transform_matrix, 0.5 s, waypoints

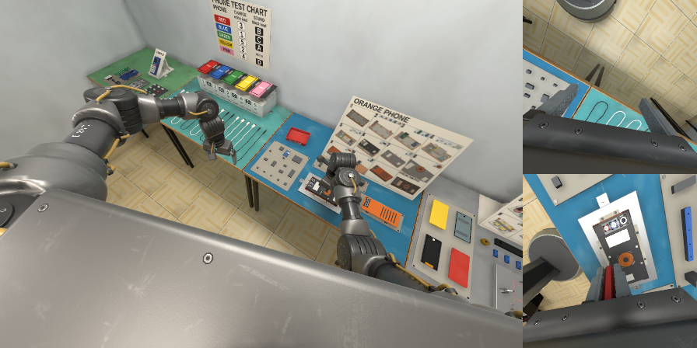R 548 -171 98, 0 0 -100, 87 -49 0, 16. L 533 314 169, 0 0 -100, 0 100 0, 110. Base. Camera 116 18 841, 50 13 -86, 26 -97 0
right matrix: 0.492 0.871 -0.002 0.548 0.871 -0.492 0.002 -0.171 0.000 -0.003 -1.000 0.098; gripper: 0.016
left matrix: -1.000 0.000 -0.001 0.533 0.000 1.000 0.000 0.314 0.001 0.000 -1.000 0.169; gripper: 0.110
base: 0.000 0.000 0.000

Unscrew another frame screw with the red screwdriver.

right matrix: 0.993 0.120 0.002 0.548 0.120 -0.993 -0.001 -0.170 0.002 0.001 -1.000 0.095; gripper: 0.000
